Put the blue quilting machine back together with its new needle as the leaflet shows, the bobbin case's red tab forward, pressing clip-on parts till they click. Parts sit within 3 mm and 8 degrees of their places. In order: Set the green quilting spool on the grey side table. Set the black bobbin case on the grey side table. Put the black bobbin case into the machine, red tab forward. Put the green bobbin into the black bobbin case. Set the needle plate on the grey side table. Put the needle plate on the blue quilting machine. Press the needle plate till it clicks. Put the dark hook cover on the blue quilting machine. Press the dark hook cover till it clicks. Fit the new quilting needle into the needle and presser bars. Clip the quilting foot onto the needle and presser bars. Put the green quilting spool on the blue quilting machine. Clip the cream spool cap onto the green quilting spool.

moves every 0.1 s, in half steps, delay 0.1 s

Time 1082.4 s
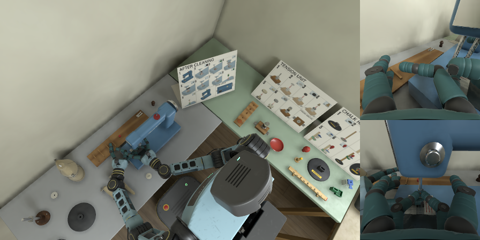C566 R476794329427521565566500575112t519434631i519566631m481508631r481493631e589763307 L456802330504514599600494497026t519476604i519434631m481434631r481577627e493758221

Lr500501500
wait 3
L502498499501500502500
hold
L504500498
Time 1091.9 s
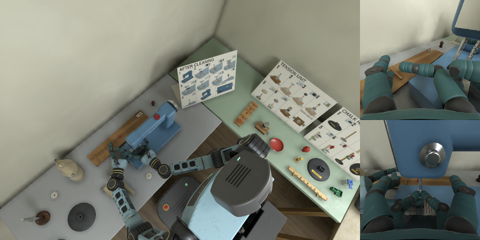C566 R476794329427521565566500575112t519434631i519566631m481508631r481493631e589763307 L456802331504515599600492497026t519476604i519434631m481434631r481580625e493758222

hold
hold
hold
hold
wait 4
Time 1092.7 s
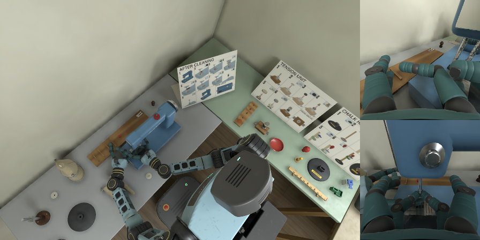C566 R476794329427521565566500575112t519434631i519566631m481508631r481493631e589763307 L456802331504515599600492497026t519476604i519434631m481434631r481580624e493758222

L503498501502500499500
hold
hold
hold
Rm500502500r500498500
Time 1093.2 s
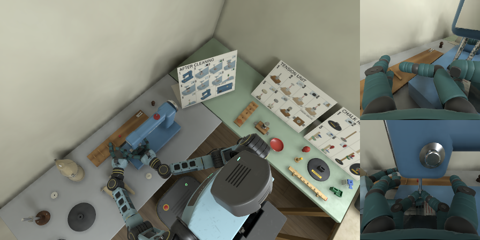C566 R476794329427521565566500575112t519434631i519566631m481508631r481493631e589763307 L456802331504514599600492497026t519476604i519434631m481434631r481580624e493758222

hold
hold
Rm500502500r500498500
hold
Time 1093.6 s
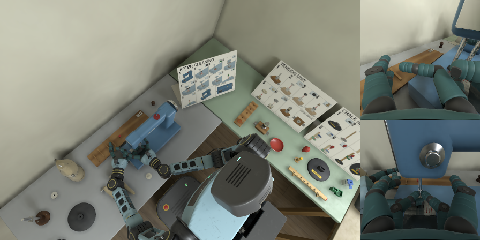C566 R476794329427521565566500575112t519434631i519566631m481510631r481491631e589763307 L456802331504514599600492497026t519476604i519434631m481434631r481580625e493758222

hold
Rm500502500r500498500
hold
Rr500498500
Rm500502500r500498500
Rr500498500
Rr500498500
Rm500501500
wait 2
R501498502
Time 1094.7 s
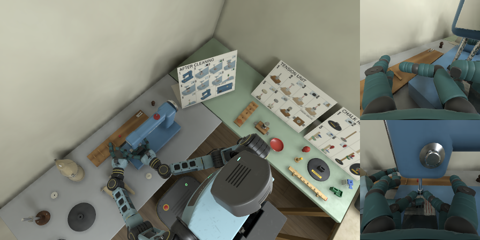C566 R476794329427521565566500575112t519434631i519566631m481514631r481486631e589763307 L456802331504514599600492497026t519476604i519434631m481434631r481580625e493758222

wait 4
Rm500498500r500502500
hold
Rm500498500
Rm500498500r500502500
Rm500499500r500501500
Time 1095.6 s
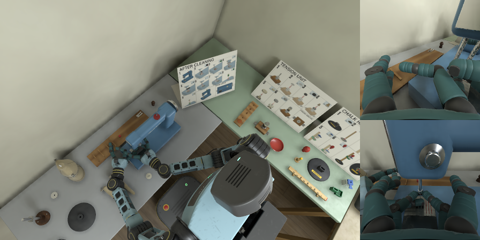C566 R476794329427521565566500575112t519434631i519566631m481511631r481489631e589763307 L456802331504514599600492497026t519476604i519434631m481434631r481580625e493758222

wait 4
Rm500497499r500502500
hold
Rr500502500
Rm500497500r500503500
Rm500498500r500503499
Rm500498500
Rm500497499r500502499
Rm500496499r500503499
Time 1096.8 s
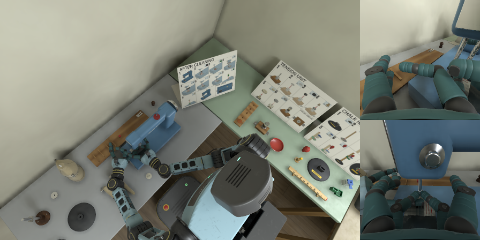C566 R476794329427521565566500575112t519434631i519566631m481508631r481492631e589763307 L456802331504514599600492497026t519476604i519434631m481434631r481580625e493758222

Rr500504499
hold
hold
Rm500497499
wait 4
L502498499499500503500
L502500499500500504500
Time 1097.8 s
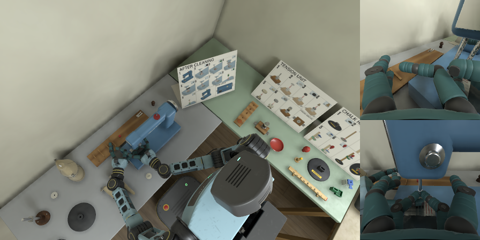C566 R476794329427521565566500575112t519434631i519566631m481508631r481493631e589763307 L456802331504514599600492497026t519476604i519434631m481434631r481580625e493758222

L502502499499500507500
L502504499500500506500
L502502499500500506500
R504500498
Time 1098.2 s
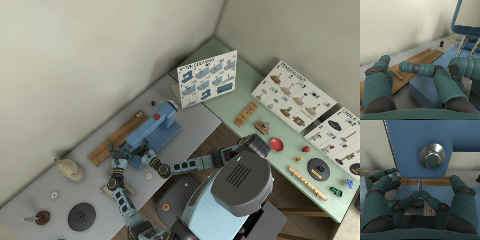C566 R476794329427521565566500575112t519434631i519566631m481508631r481493631e589763307 L456802331504514599600495497026t519476604i519434631m481434631r481580625e493758222

hold
R506500498
hold
R504498498
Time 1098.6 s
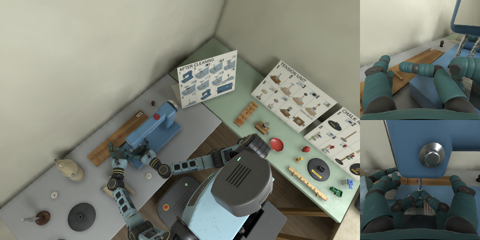C566 R476794329427521565566500575112t519434631i519566631m481508631r481493631e589763307 L456802331503514599600496497026t519476604i519434631m481434631r481580625e493758222

hold
hold
Lr500502499
hold
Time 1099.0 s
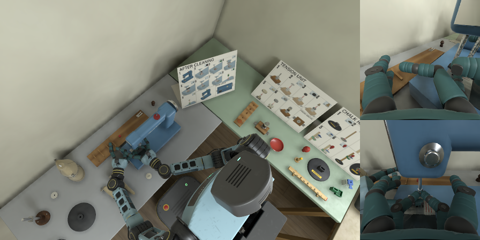C566 R476794329427521565566500575112t519434631i519566631m481508631r481493631e589763307 L456802331503514599600496497026t519476604i519434631m481434631r481580625e493758222

hold
L504500498
hold
hold
hold
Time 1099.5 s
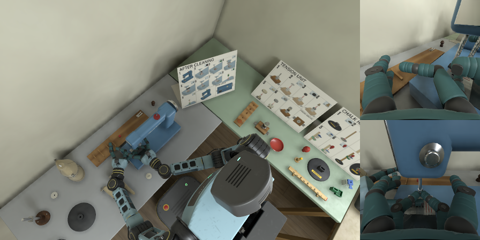C566 R476794329427521565566500575112t519434631i519566631m481508631r481493631e589763307 L456802331503514599600496497026t519476604i519434631m481434631r481580624e494758222

hold
Lr500501500
hold
hold
hold
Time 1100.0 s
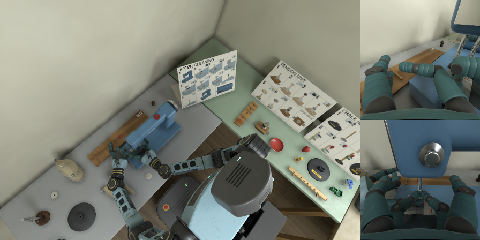C566 R476794329427521565566500575112t519434631i519566631m481508631r481493631e589763307 L456802331503514599600496497026t519476604i519434631m481434631r481581624e494758222

hold
hold
hold
hold
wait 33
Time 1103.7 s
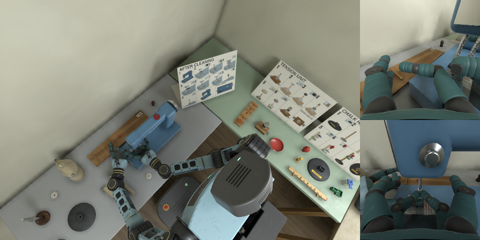C566 R476794329427521565566500575112t519434631i519566631m481508631r481493631e589763307 L456802331503514599600496497026t519476604i519434631m481434631r481581624e494758222

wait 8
L501500497
L498500494
L494500491
L494498490
L494498490500500500500
L494498491499500498500
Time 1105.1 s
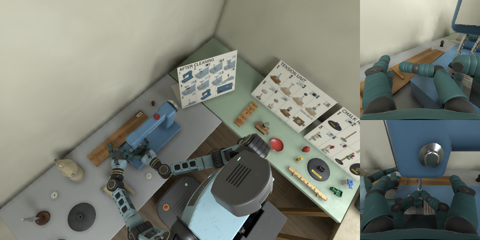C566 R476794329427521565566500575112t519434631i519566631m481508631r481493631e589763307 L455802330503514599600496497026t519476604i519434631m481434631r481581624e493758221

L495498493
hold
hold
hold
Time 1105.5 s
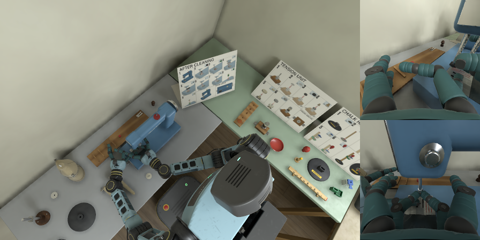C566 R476794329427521565566500575112t519434631i519566631m481508631r481493631e589763307 L454802329503514599600495497026t519476604i519434631m481434631r481581624e493758221

hold
Lr500501500
hold
hold
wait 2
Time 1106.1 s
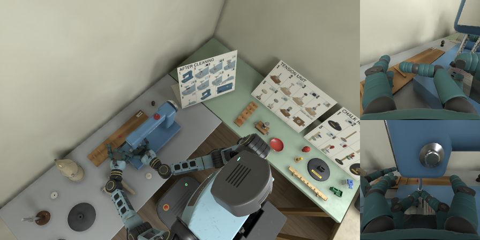C566 R476794329427521565566500575112t519434631i519566631m481508631r481493631e589763307 L454802329503514599600495497026t519476604i519434631m481434631r481582624e493758221

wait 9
Lr500503498
L504496498501500497500
hold
Lr500503498
hold
Lr500502498
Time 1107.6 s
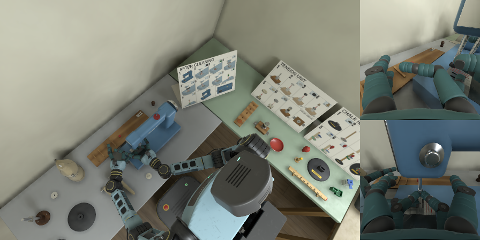C566 R476794329427521565566500575112t519434631i519566631m481508631r481493631e589763307 L454802329504514599600494497026t519476604i519434631m481434631r481585621e493758221

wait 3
Lr500497502
hold
Lr500496503
Lr500495503
Lr500495503
hold
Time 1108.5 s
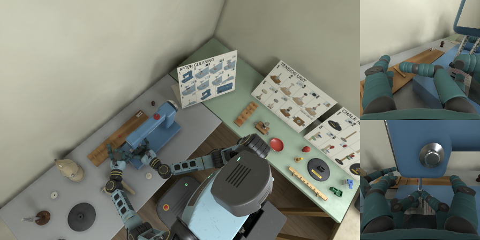C566 R476794329427521565566500575112t519434631i519566631m481508631r481493631e589763307 L454802329504514599600494497026t519476604i519434631m481434631r481581624e493758221

Lr500496503
Lr500496503
Lr500497502
Lr500502499
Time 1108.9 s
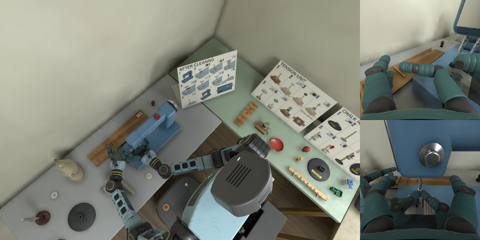C566 R476794329427521565566500575112t519434631i519566631m481508631r481493631e589763307 L454802329504514599600494497026t519476604i519434631m481434631r481578627e493758221

hold
Lr500503498
Lr500503498
Lr500503498
hold
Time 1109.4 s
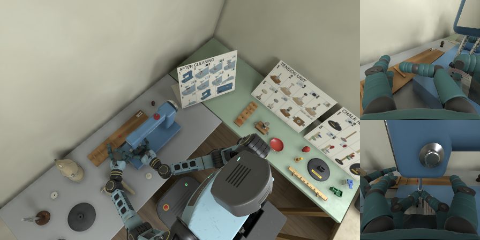C566 R476794329427521565566500575112t519434631i519566631m481508631r481493631e589763307 L454802329504514599600494497026t519476604i519434631m481434631r481580625e493758221

Lr500503498
Lr500503498
hold
Lr500503498
Lr500503498
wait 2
Lr500501499
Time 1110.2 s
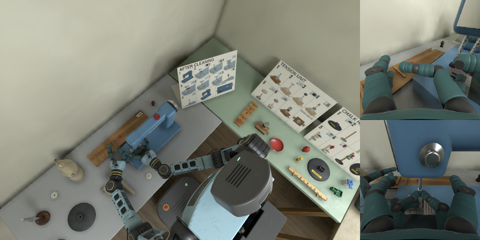C566 R476794329427521565566500575112t519434631i519566631m481508631r481493631e589763307 L454802329504514599600494497026t519476604i519434631m481434631r481586621e493758221

hold
hold
hold
hold
L503498501
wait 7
Lr500497502
L502500499
Lr500497502
Lr500496503
L502498499r500495503
Lr500496502
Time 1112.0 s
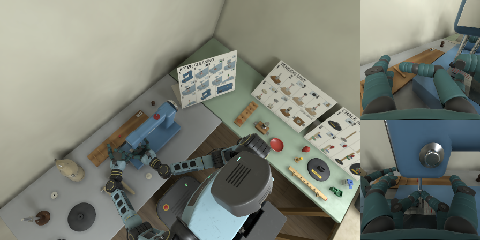C566 R476794329427521565566500575112t519434631i519566631m481508631r481493631e589763307 L454802329504514599600494497026t519476604i519434631m481434631r481582623e493758221

Lr500498501
Lr500498501
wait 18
Lr500496502
hold
hold
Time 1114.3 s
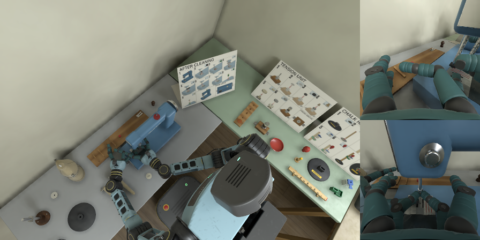C566 R476794329427521565566500575112t519434631i519566631m481508631r481493631e589763307 L454802329504514599600494497026t519476604i519434631m481434631r481576627e493758221

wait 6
L505498502
L509498505499500503500
L511500506
L512500508
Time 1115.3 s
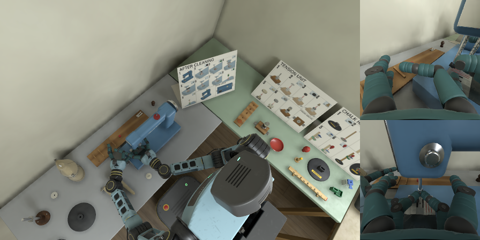C566 R476794329427521565566500575112t519434631i519566631m481508631r481493631e589763307 L454802330504514599600494497026t519476604i519434631m481434631r481574628e493758221

L510500509
L509498507r500499500
L507498506
Lr500498500
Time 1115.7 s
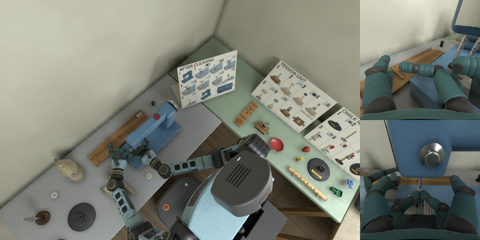C566 R476794329427521565566500575112t519434631i519566631m481508631r481493631e589763307 L455802331504514599600494497026t519476604i519434631m481434631r481574628e493758222

Lr500499500
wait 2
Lr500501500
Lr500500501
Lr500498502
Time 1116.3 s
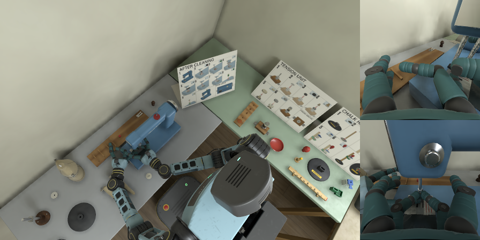C566 R476794329427521565566500575112t519434631i519566631m481508631r481493631e589763307 L456802331504514599600494497026t519476604i519434631m481434631r481573628e493758222

hold
hold
L504498500r500500501
L507498501r500501499
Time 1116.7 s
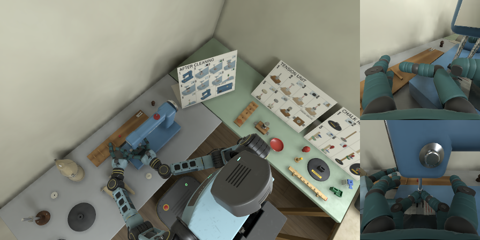C566 R476794329427521565566500575112t519434631i519566631m481508631r481493631e589763307 L456802331504514599600494497026t519476604i519434631m481434631r481572629e493758222

L509498501500500500500r500502498
L508498499r500507495
L507498497r500506495
L507498495r500506495
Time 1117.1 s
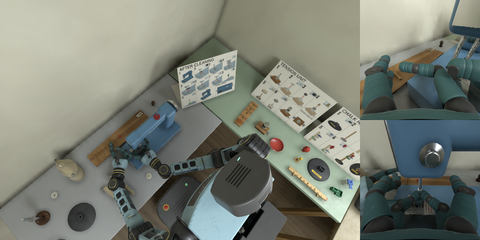C566 R476794329427521565566500575112t519434631i519566631m481508631r481493631e589763307 L457802331504514599600494497026t519476604i519434631m481434631r481576626e494758221

Lr500502497
Lr500499500
Lr500496503
Lr500494505
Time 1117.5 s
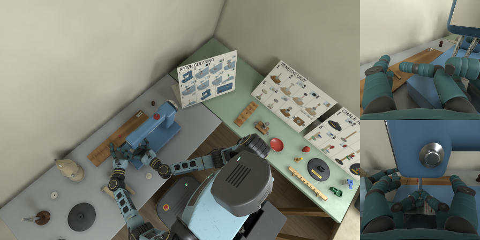C566 R476794329427521565566500575112t519434631i519566631m481507631r481493631e589763307 L457802331503514599600494497026t519476604i519434631m481434631r481576625e494759221

Lr500493505
Lr500493505
Lr500500501
Lr500504498
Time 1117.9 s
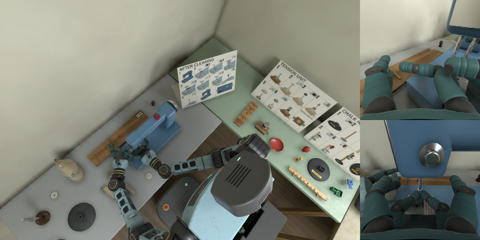C566 R476794329427521565566500575112t519434631i519566631m481507631r481493631e589763307 L457802331504514599600494497026t519476604i519434631m481434631r481569630e494759221

Lr500508495
hold
Lr500505496
L501498497r500501499
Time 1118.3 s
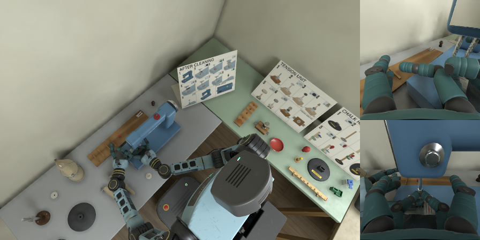C566 R476794329427521565566500575112t519434631i519566631m481507631r481493631e589763307 L457802331504514599600494497026t519476604i519434631m481434631r481575627e494759221

L498498496r500498500
L494498496r500496502
L491498493r500495503
L490498491r500498502
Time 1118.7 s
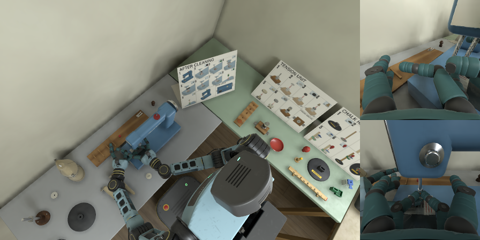C566 R476794329427521565566500575112t519434631i519566631m481507631r481493631e589763307 L456802330504514599600494497026t519476604i519434631m481434631r481573627e494759221

L489498489501500497500r500500501
L491498489r500502499
L493498492
L496496495499500498500
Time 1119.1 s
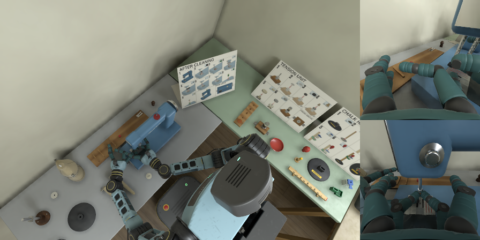C566 R476794329427521565566500575112t519434631i519566631m481507631r481493631e589763307 L454802329504514599600493497026t519476604i519434631m481434631r481573628e493758220

hold
hold
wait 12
Lr500497502
hold
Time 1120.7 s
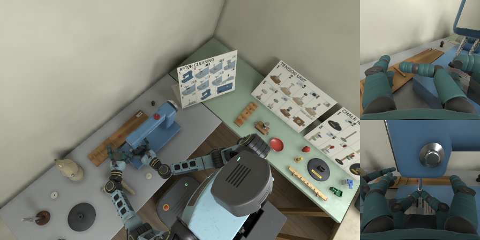C566 R476794329427521565566500575112t519434631i519566631m481507631r481493631e589763307 L454802328504514599600492497026t519476604i519434631m481434631r481574628e493758220

hold
hold
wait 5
L505500496r500501500
L507500495
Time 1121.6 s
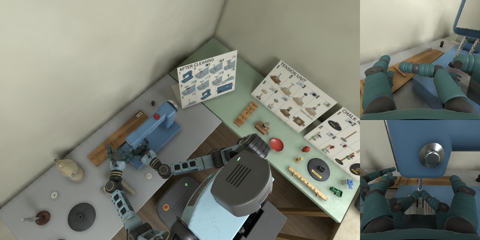C566 R476794329427521565566500575112t519434631i519566631m481507631r481493631e589763307 L454802328504514599600492497026t519476604i519434631m481434631r481571630e493758220

L510500494
L512498493
L511498495501500502500r500501500
hold
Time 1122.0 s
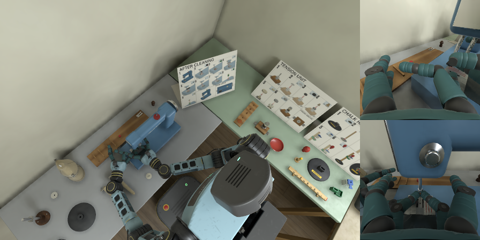C566 R476794329427521565566500575112t519434631i519566631m481507631r481493631e589763307 L455802327504514599600492497026t519476604i519434631m481434631r481572629e493758219

hold
L502498499
Lr500501500
hold
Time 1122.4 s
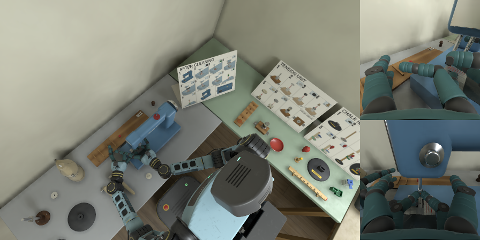C566 R476794329427521565566500575112t519434631i519566631m481507631r481493631e589763307 L455802327504514599600493497026t519476604i519434631m481434631r481573629e494759218

hold
hold
Lr500501500
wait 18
R504498498
R506498498
hold
R505498496
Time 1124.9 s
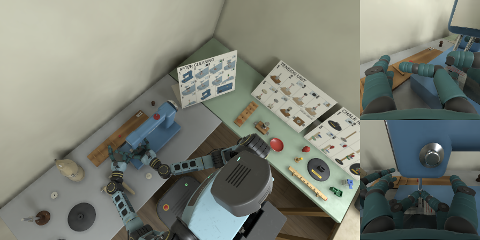C566 R476794329427521565566500575112t519434631i519566631m481508631r481493631e589763307 L455802327504514599600493497026t519476604i519434631m481434631r481574629e494759218

R505498496
hold
hold
hold
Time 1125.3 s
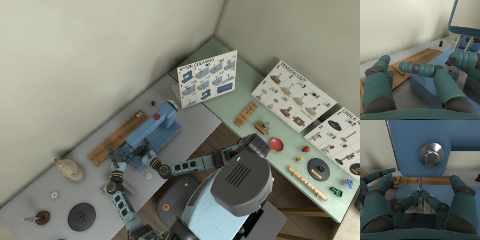C566 R476794329427521565566500575112t519434631i519566631m481508631r481493631e589763307 L455802327504514599600493497026t519476604i519434631m481434631r481574629e494759218

R501500502
hold
R499498503
R501498502
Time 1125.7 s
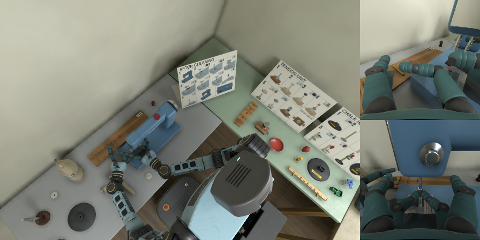C566 R476794329427521565566500575112t519434631i519566631m481508631r481493631e589763307 L455802327504514599600493497026t519476604i519434631m481434631r481574629e494759218

hold
hold
hold
hold
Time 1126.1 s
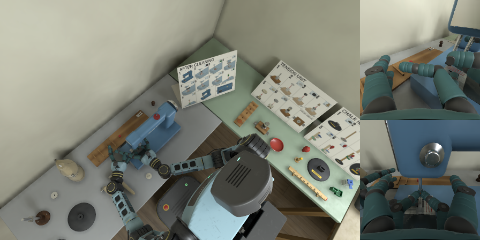C566 R476794329427521565566500575112t519434631i519566631m481508631r481493631e589763307 L455802327504514599600493497026t519476604i519434631m481434631r481574629e494759218

hold
hold
hold
R504498498
hold
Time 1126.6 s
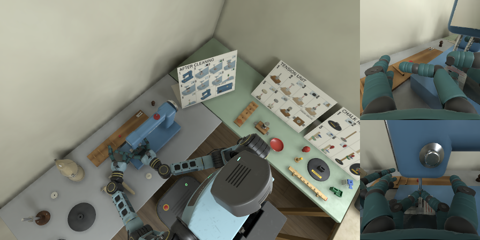C566 R476794329427521565566500575112t519434631i519566631m481508631r481493631e589763307 L455802327504514599600493497026t519476604i519434631m481434631r481574629e494759218

R506498498
R505498496
hold
R505498496
